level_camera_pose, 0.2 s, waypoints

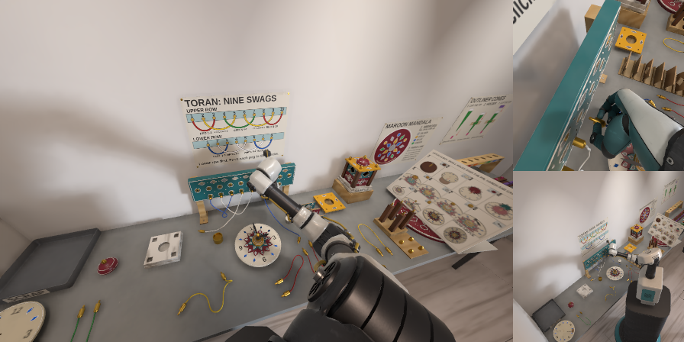R 26 555 604, -55 79 28, 83 50 23, 2, tips 18 34 106, 18 57 109, 6 45 63, -10 43 56, -22 42 51. Base. Head -45 35. Camera 717, 0 58 82, 100 0 0
R507639401445579528583550523002t500500500i500500500m500500500r500500500l500500500 B500500500 E500500

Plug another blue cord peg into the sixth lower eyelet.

R506640404444578526582550526000t500503498i501494496r500499501
